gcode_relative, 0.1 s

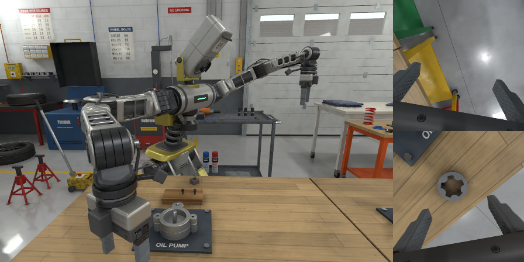R 361 -658 85, 0 0 -100, 100 0 0, 85. L 511 275 275, 0 0 -100, 0 100 0, 110. Base. Camera 650 -851 404, -54 80 -26, 83 55 -1

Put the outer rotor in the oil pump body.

T1 G91 G1 X-1.5 Y2.9 Z-6.9 A0.0 B0.0 C0.0 S78.0
